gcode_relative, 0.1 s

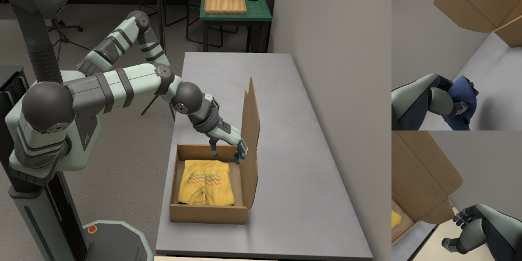R 549 -172 1128, 0 0 -100, 100 1 0, 40, tips 12 13 104, 18 65 105, 3 66 105, -10 66 102. L 515 375 861, 42 1 -91, -91 -2 -42, 15, tips 13 -25 104, 17 -53 106, 3 -52 106, -11 -48 102. Base. Camera 505 -791 1702, -4 78 -63, 100 5 0

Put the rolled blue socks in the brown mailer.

T1 G91 G1 X0.0 Y0.0 Z0.0 A0.0 B0.0 C0.0 S39.7
T2 G91 G1 X0.2 Y-0.2 Z0.9 A0.0 B0.0 C0.0 S0.0
